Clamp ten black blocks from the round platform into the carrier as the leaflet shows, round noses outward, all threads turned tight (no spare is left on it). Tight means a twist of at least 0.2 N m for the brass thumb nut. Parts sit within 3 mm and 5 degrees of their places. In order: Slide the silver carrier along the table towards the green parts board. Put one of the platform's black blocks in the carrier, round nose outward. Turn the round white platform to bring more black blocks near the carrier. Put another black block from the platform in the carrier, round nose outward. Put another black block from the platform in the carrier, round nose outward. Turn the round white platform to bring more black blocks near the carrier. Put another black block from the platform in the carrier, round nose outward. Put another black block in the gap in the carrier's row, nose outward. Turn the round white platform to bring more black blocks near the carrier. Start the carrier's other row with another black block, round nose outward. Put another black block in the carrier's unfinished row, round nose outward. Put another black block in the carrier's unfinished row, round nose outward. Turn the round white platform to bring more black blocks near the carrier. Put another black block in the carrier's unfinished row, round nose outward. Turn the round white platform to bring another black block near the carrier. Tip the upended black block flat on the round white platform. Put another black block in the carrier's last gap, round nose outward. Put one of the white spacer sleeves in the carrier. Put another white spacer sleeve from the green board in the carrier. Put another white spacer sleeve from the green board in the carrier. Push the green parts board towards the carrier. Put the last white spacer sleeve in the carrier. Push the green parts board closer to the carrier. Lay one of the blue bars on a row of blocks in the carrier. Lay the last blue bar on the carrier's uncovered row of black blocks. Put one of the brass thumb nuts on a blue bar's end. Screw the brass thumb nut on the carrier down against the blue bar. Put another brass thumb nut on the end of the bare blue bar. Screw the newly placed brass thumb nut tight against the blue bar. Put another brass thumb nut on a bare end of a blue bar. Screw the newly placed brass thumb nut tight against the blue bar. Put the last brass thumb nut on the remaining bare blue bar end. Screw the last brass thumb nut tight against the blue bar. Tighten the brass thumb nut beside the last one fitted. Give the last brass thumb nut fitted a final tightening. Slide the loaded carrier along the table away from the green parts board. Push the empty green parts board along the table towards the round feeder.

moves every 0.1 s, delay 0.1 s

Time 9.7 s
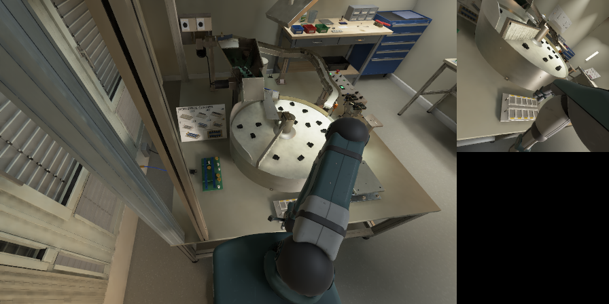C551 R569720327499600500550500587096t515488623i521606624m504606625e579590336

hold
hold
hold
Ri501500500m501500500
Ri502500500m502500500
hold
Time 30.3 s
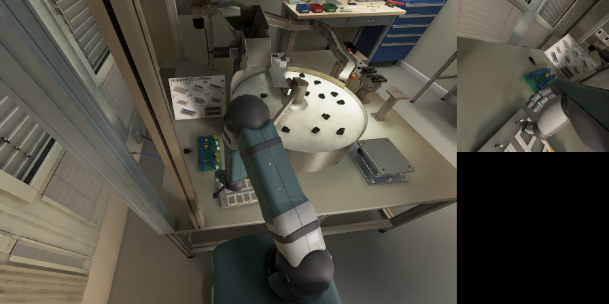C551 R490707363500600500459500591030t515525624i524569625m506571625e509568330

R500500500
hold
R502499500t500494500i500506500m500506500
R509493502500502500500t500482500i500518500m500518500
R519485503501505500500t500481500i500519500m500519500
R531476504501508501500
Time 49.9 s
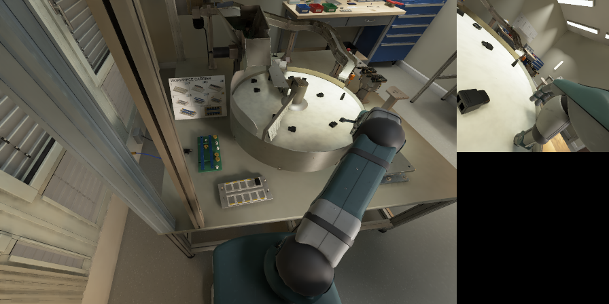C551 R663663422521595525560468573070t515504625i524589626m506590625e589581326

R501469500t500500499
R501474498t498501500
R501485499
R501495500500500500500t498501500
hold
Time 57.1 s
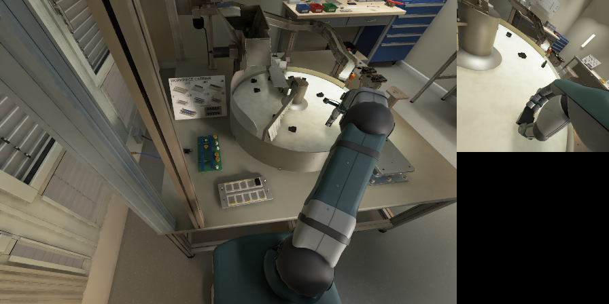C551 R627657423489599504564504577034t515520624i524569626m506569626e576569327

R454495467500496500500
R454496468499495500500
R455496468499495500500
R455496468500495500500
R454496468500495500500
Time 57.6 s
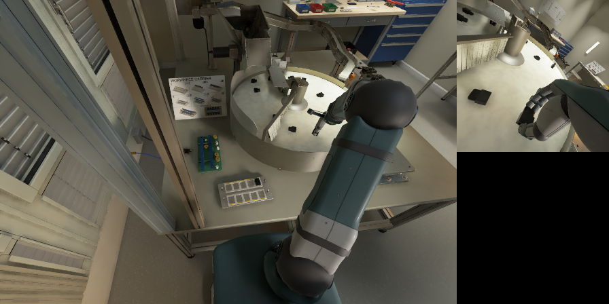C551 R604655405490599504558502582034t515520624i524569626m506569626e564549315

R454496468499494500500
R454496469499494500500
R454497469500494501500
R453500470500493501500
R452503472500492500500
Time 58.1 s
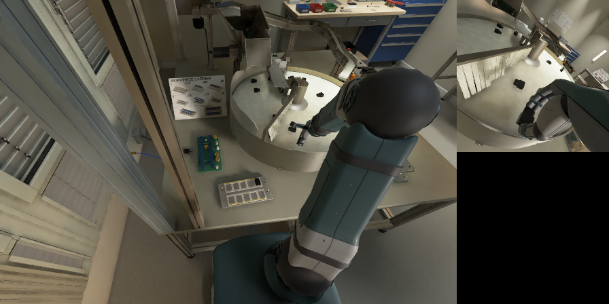C551 R580653388490599504549501587034t515520624i524569626m506569626e552538301

R451508474500491500500
R451514477500490500500t502512498
R451520481499489500500
R451525485499489501500
R452529488500489501500
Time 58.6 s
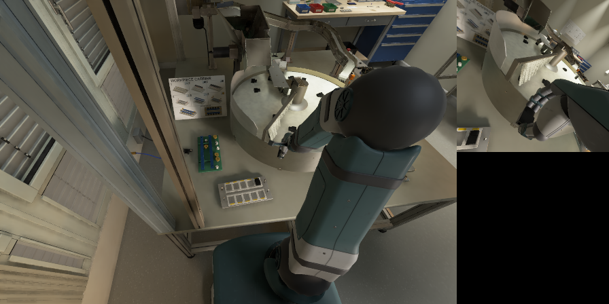C551 R556659375490599503533500594034t516520624i524569626m506569626e545535295

R454533491501489501500
R456537494500489501500
R457539497500489501500
R458540498501489500500
R459541498501489500500
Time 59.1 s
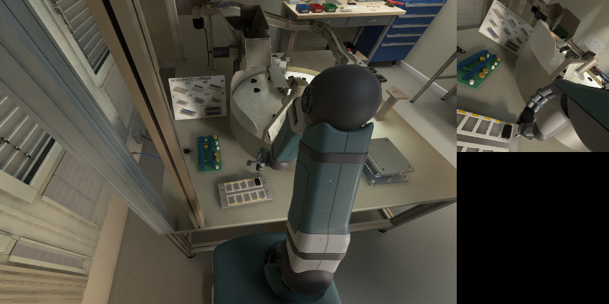C551 R533676370489599501514500599034t516520624i524569626m506569626e539542310

R459541498500490501500
R458541498500490501500
R458540497501490501500
R460540497501490501500
R464540498501491500500
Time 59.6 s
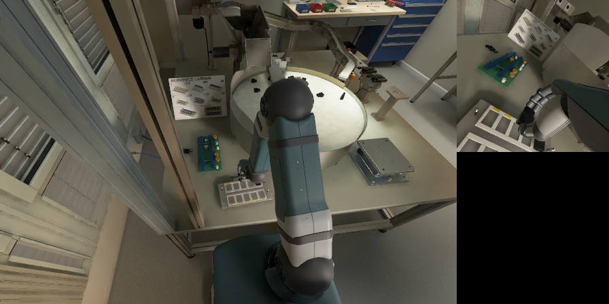C551 R513697369489599500495499600034t516520624i524569626m506569626e526558328

R469539498501492500500
R479533499500495501500
R490525499
R497514499
hold
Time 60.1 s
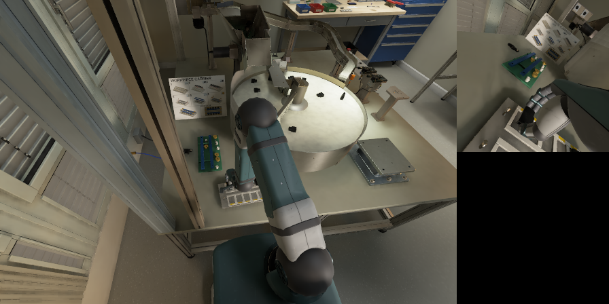C551 R501715368489599499484499599034t516520624i524569626m506569626e516576337

hold
hold
R500500500
R499502501501499500500
R498504501501498499500
R498505500
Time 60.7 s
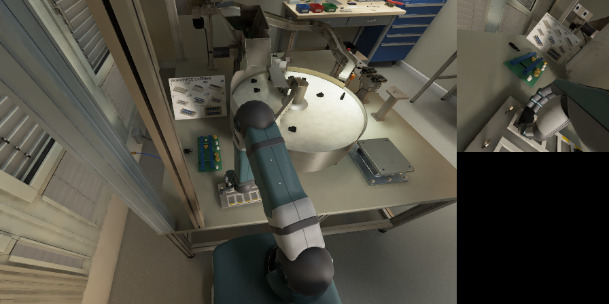C551 R500717368489599500483498599034t516520624i524569626m506569626e515577338

R500504500
R501503500
R502502500
R502502500
hold
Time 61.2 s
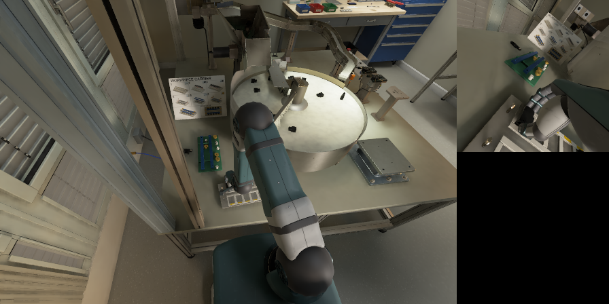C551 R500719368489599500482498598033t516521624i524569626m506569626e515579339

hold
R501502499
hold
R500502500
hold
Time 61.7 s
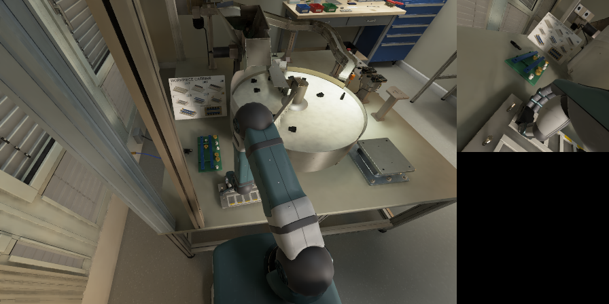C551 R500719368489599500482498598033t516521624i524569626m507569625e515580339

hold
R500500500t500508499i499495499m500497499
Rt500503500i500498500m500499500
R500499500t500499500i500501500m500501500
R500497500t500497500i500503500m500503500
R501489500t500495500i500505500m500505500
R504481501501501500500t500484500i500519499m500517500
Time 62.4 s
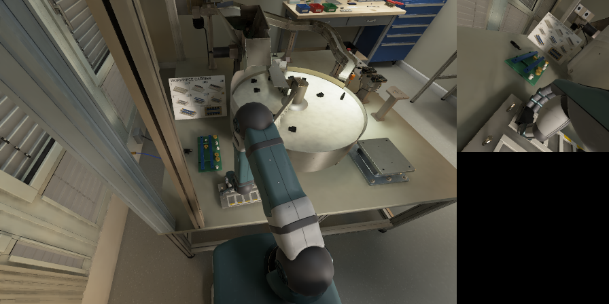C551 R500719368490599500482498598037t516518625i524570626m507571625e515579339

R514481504503503500500i500519499m500518500
R525486509506505500500t499490500i500514499
R536491512509506499500
R543494515510507498500m500501500
R547495515511508498500t500501500
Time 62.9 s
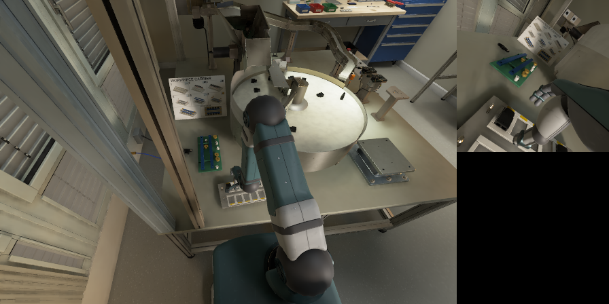C551 R510711371490599509489490599071t515504625i524590625m507589625e522574338

R548495516512509497500
R548496516511508497500
R545496515510508496500i500499500
R536497512508506496500
R525498508506504497500
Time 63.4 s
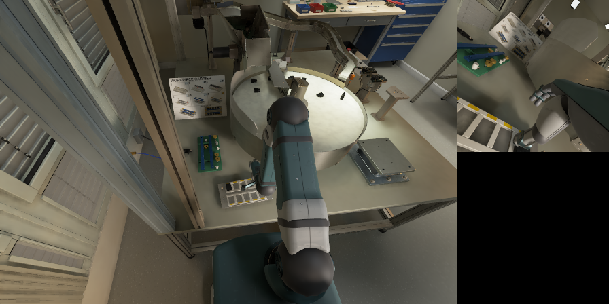C551 R534708380498596529502471596070t515504625i524590625m507589625e538578342

R514499504
hold
R502500500501500500500
hold
R500500500500500500500
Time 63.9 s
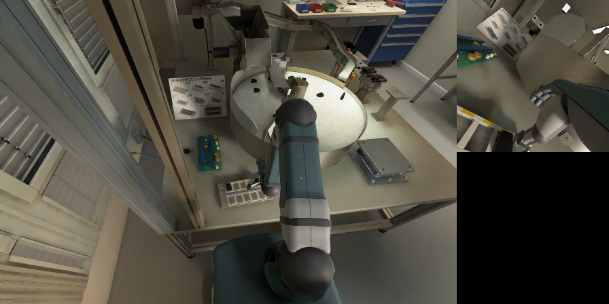C551 R541707382502594534505466594070t515504625i524589625m507589625e543580343

R500501500
R501507500
R501514500
R500514500
R499509500
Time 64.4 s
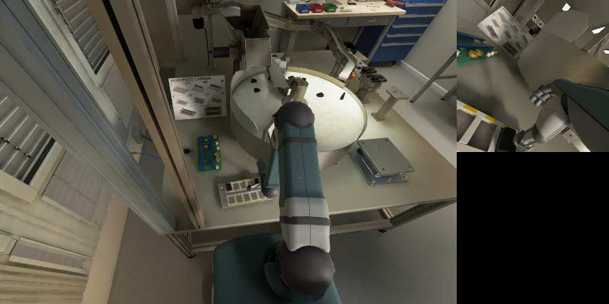C551 R541711382502594534505466594070t515504625i524589625m507589625e543583344

R498504500
R497502500
R497502499500499500500
R498501499
R499497499t501499499
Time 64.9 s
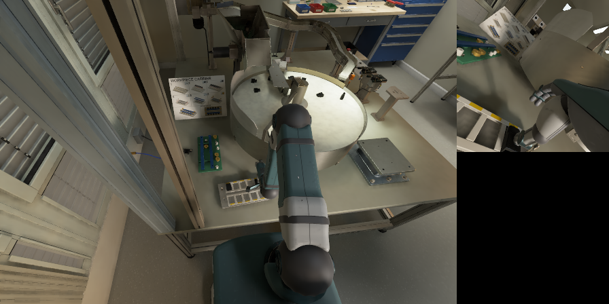C551 R540713382502594534504466594069t514505625i524589625m507589625e542585345

R499491500
R499484500
R500481500
R500488500
Rt500500501
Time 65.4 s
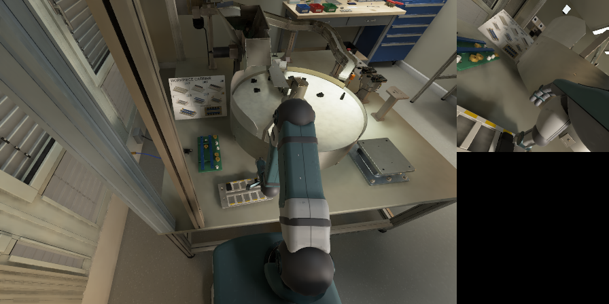C551 R539707382501594534504466594070t515504624i524589625m507589625e542579343

R500499500
hold
R501498499
R503491495
R505480489499501500500
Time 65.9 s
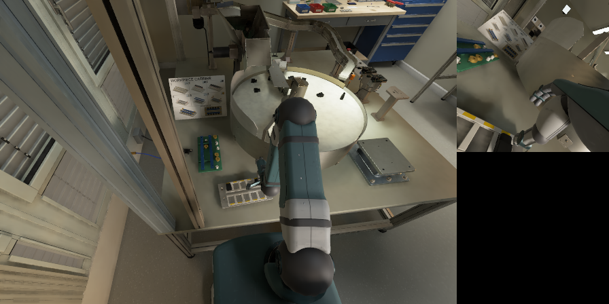C551 R540706382501594534504466594070t515504625i524589625m507589625e542578342

R509467482499502500500
R511459479498503500500
R513454482498504500500
R515451489498504500500
R516450499498504500500
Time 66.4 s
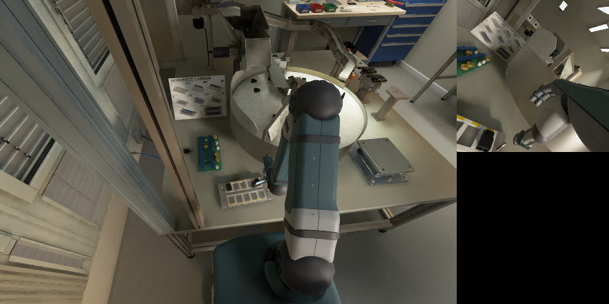C551 R545686373503595532509468594070t515504625i524589625m507589625e544559330

R516450507498504500500
R517450514498504501500
R518451518498504500500
R519453521498504500500
R519455522498504500500
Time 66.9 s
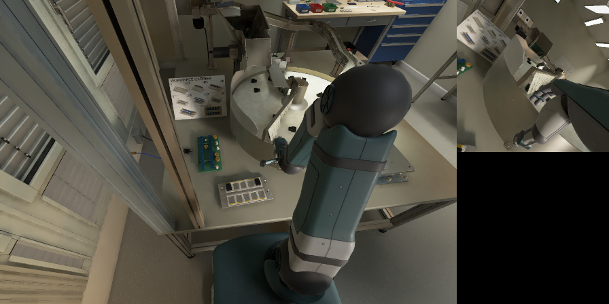C551 R554660379505596528516471595070t515504625i524589625m507589625e545538303

R520456524498504500500
R520457527498503500500
R521459529498503500500
R521460530498503500500
R522462532499503500500
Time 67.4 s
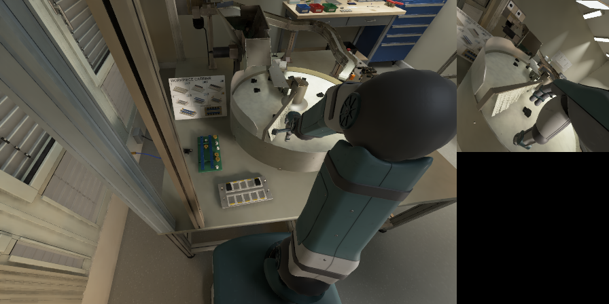C551 R564637392506597524522475594070t515504625i524589625m507589625e544533290

R523464533499503500500
R523467536499503500500
R523469538499503500500
R524471539
R524473539500502500500
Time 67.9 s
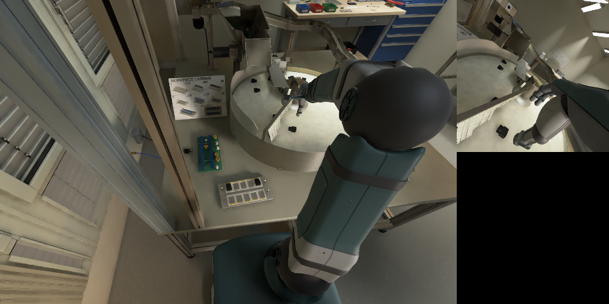C551 R576619411506598521527478594070t515504625i524589625m507589625e547534294

R523474539500502500500
R522477538500502500500
R519488532
R514502525500501500500
R508520514
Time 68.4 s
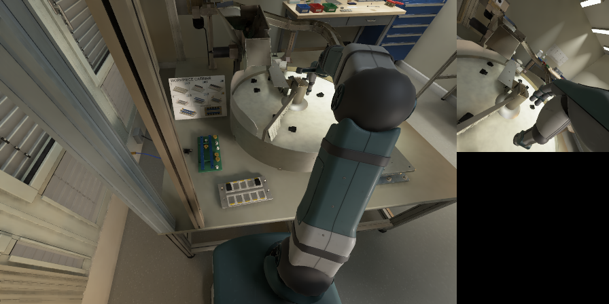C551 R587609429506598519529480593070t515504625i524589625m507589625e552542308

R503536505
R501545500
R500548500
R500549500
R500549500
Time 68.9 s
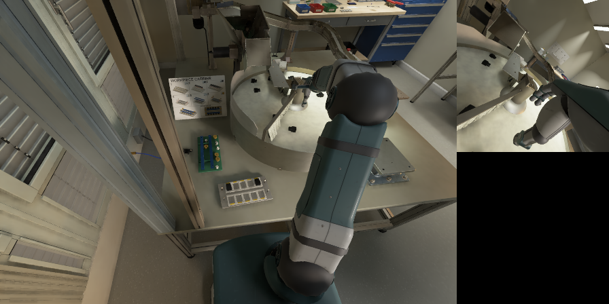C551 R588630432506598519530480593070t515504625i524589625m507589625e555548316

R500549499
R500546500
R500538500
R500527500
R500514499
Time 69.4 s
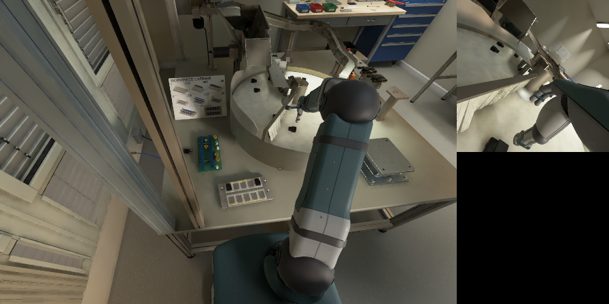C551 R588653432506598519530479593070t515504625i524589625m507589625e558556324

hold
hold
R500500500
R501501502
R504506508
R508512514500501500500
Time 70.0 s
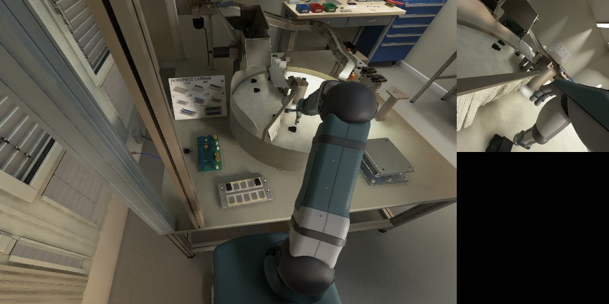C551 R589655432506598520530479593070t515504625i524589625m507589625e558558326

R507518513
R504521507
R502515498
R502508491
R503502485501501500500
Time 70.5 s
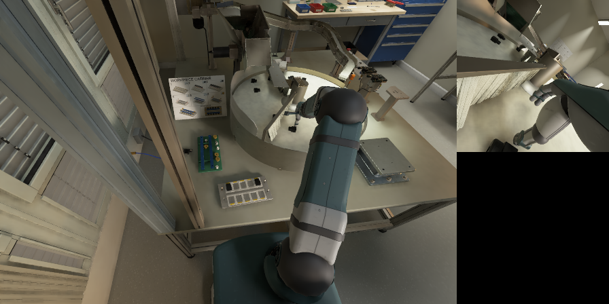C551 R591663436506598519531480593070t515504625i524589625m507589625e560565331

R503501483500502500500
R501500482
R499500482
R495501482
R492500484
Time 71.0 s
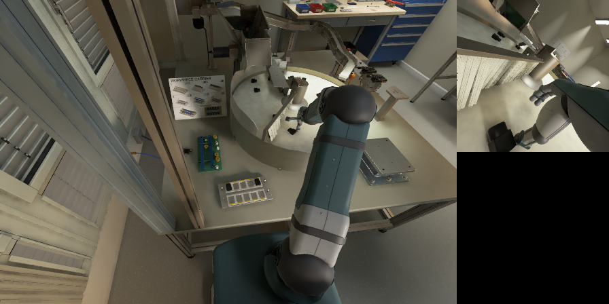C551 R592664428507598520532479592070t515504625i524589625m507589625e560560327

R489500486500499500500
R488499488
R493498492
R499494496
R500489498498500500500
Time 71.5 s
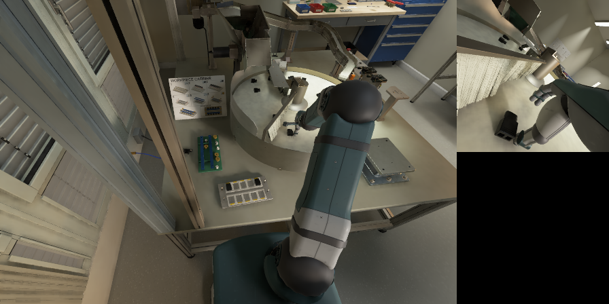C551 R587664421507598520531479593070t515504625i524589625m507589625e558556324

R498485499497499500500
R493488498494497499500
R489495496490495499500
R486499495487493499500
R485499494486492499500
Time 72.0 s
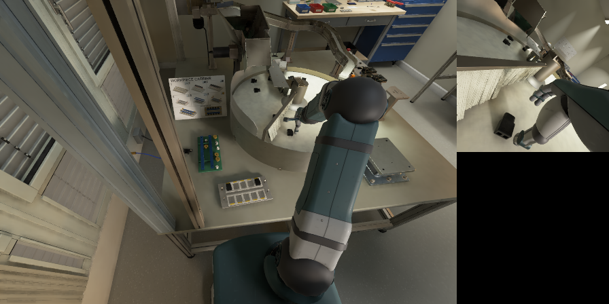C551 R585659419507599512527487595070t515504625i524589625m507589625e557552321

R486499494488493500500
R490499495491495500500
R495499498495497500500
hold
R499500500
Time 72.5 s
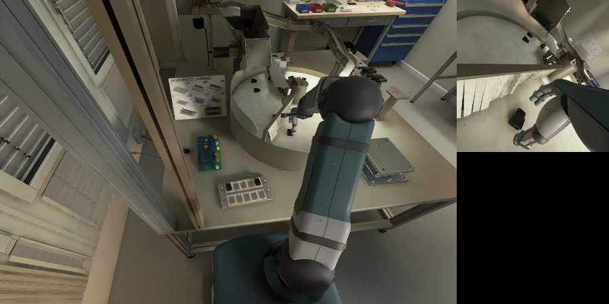C551 R579658416507600494517504599070t515504625i524589625m507589625e555552321

hold
R499501500t500504500i500494500m500495500
R499507500500497498500t500510500
R499514500499495497500m500495500
R499518500t500502500i500495500m500495500
R500517500500499499500t500502500i500496500m500495500
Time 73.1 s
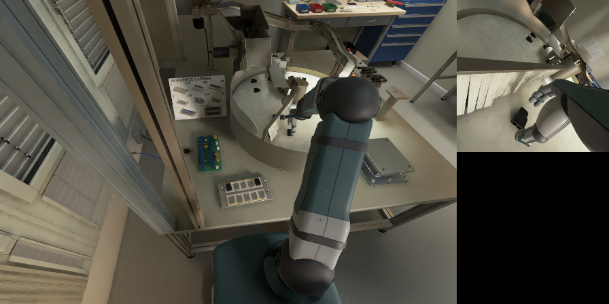C551 R579661416509599494513505599057t515512625i524584625m507585625e555553323

R500511500i500499500m500499499
Rt500506499i500498500m500498499
Rt500500499i500499500m500499500
Rt500503499i500496500m500496500
Rt500505500i500494500m500495500
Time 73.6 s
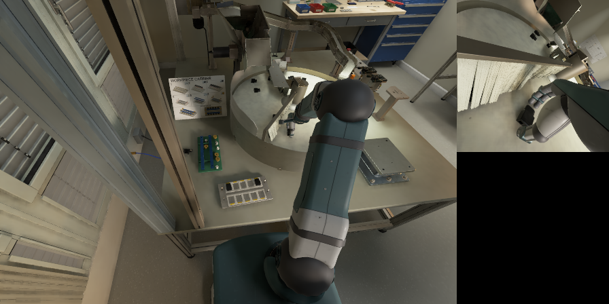C551 R579666416510599494512505599049t515515624i524580625m507580625e555556325

Rt500511500i500488500m500488500
Rt500511500i500489500m500489500
Rt500502500i500499500m500499500
Rt500506499i499499499m500500499
Rt501510498i499498499m500499499
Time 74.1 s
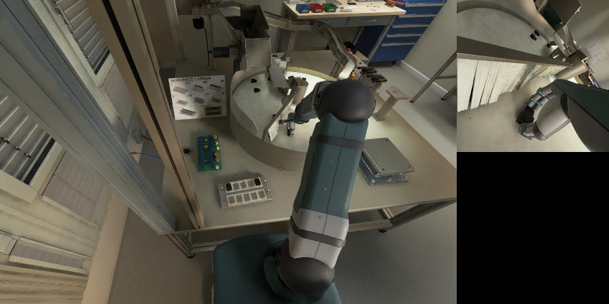C551 R579666416510599494512505599035t515521625i524570626m507571626e555556325

R500499500t501509498i499496499m500497499
R500492500t501509498i500494499m500495499
R500485500
R500482500
R500484500i499494499
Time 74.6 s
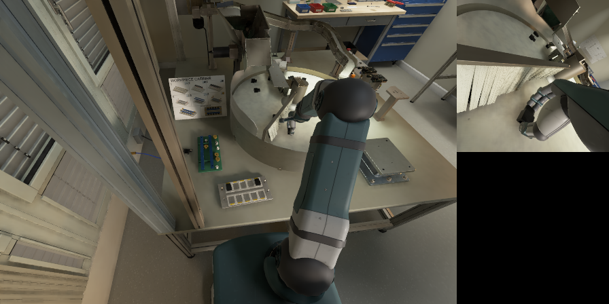C551 R579663416510599494512505599034t515523624i524572625m507572625e555554323

R500490500
hold
hold
hold
R501497489500501500500
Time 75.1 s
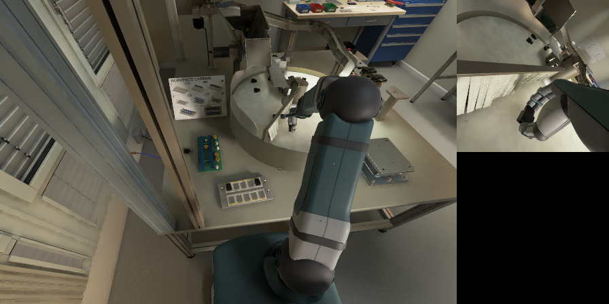C551 R579658416510599494512505599034t515523624i524571625m507572625e554552322

R502494477500502500500
R499491463501502500500
R494490455501502500500
R486491453501501500500
R478494454501500501500
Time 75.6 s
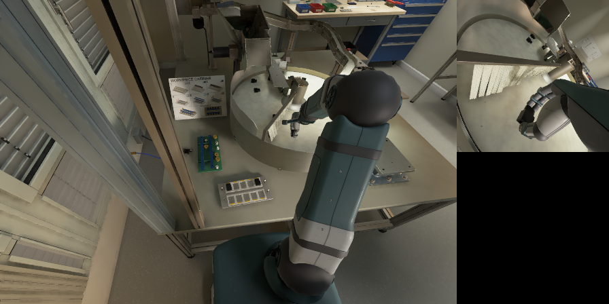C551 R577655402510599495515503599034t515523624i524571625m507572625e552544312

R470497458501498501500
R464499462501496501500
R461503465501494500500
R460509467502493501500
R460517471501493501500
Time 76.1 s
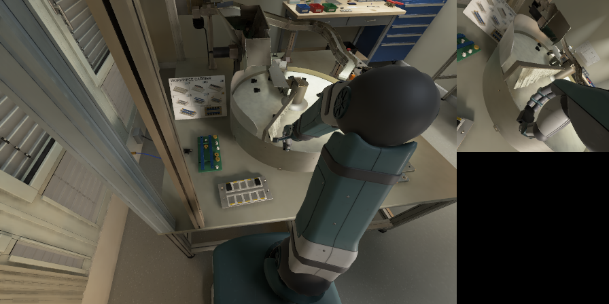C551 R562654381509600499509500600034t515523624i524571625m507572625e545535296

R461526476501493501500
R466536483501493501500
R470542490501493501500
R475547497500494501500
R480549501500496501500
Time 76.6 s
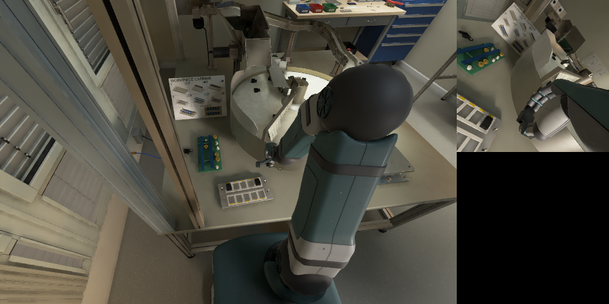C551 R544669370508600503497497600034t515522624i524571625m507572625e541537302

R482550504500496501500
R483550504501496500500
R483550504501496500500
R484549504501496500500
R486547503500497500500
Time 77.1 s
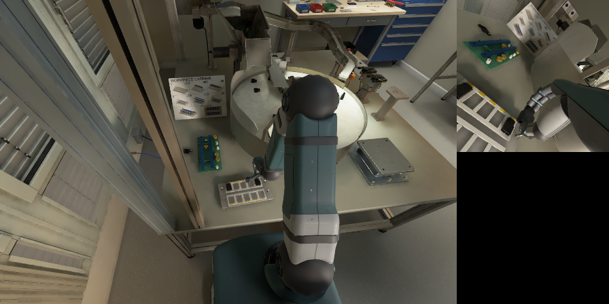C551 R535696371507600504489497599034t515522624i524571625m507572625e538556328

R489543502500498501500
R492534501
R496524501501499500500
R499512500
hold
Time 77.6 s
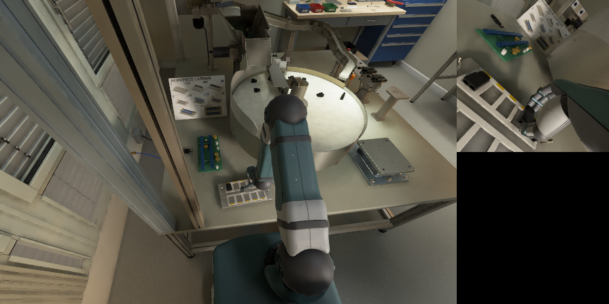C551 R530716373507600504485497599034t515522624i524571625m507572625e534576341

hold
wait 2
R499501501
R499503501
R499504501500499500500
R499504500
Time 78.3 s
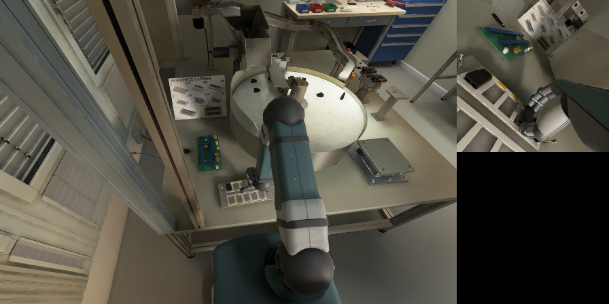C551 R529717373507600505485496599034t515522624i524571625m507572625e534577342

R500503500500500500500
R501502500
R502502500
hold
R502501499
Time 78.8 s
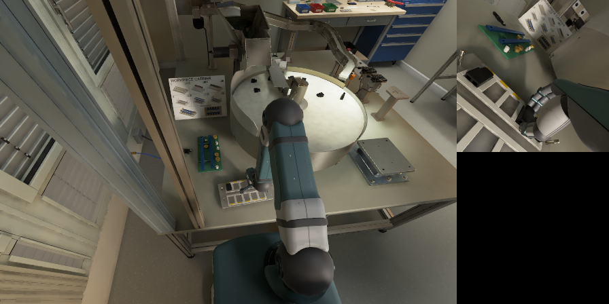C551 R529719373507600505484496599034t515522624i524571625m507572625e534579343

hold
R501501499
R500501500
R500501500
hold
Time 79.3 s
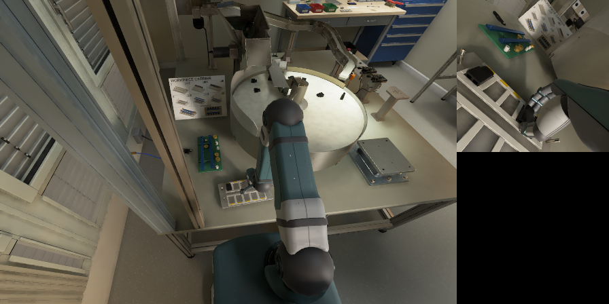C551 R530719373507600505484496599034t516523624i524571625m507572625e534579343

hold
Rt500505499i500497499m499497499
R500500500t499500500i500499500m500499500
Rt500498500i500502500m500502500
R500497499t500496500i500504500m500505500
R501487499t500489500i500512500m500511500
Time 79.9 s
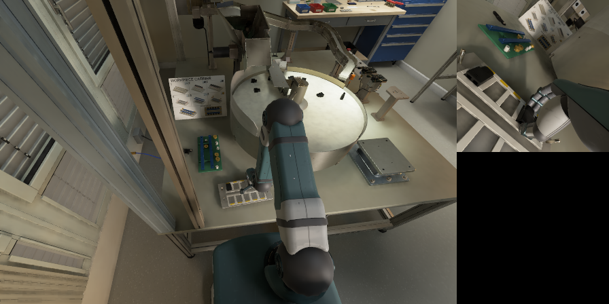C551 R530719373507600505484497599036t515521624i524572625m507572625e534579343

R503474500501501500500t500483500i500517500m500516500
R510461499501503500500t500486500i500513500
R516452498502505501500t500492500m500507500
R520449498502506501500
R522448498502507501500
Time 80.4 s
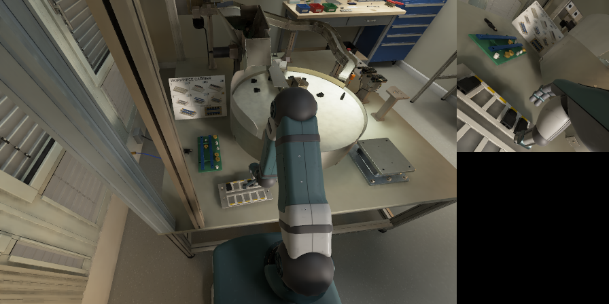C551 R533704372507600506488495599069t515505624i524589625m507589625e537565334

R523449498502507500500
R524449498502507500500
R524449498502507500500
R524449499503507500500
R525449502503507500500
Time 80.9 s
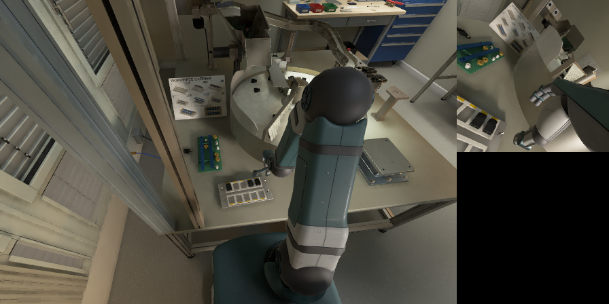C551 R545676371506599510501490600070t515504624i524589625m507589625e542542311

R526452507503507500500
R528459519505508500500
R528469530507508501500
R527484541508507501500
R524497548508505500500
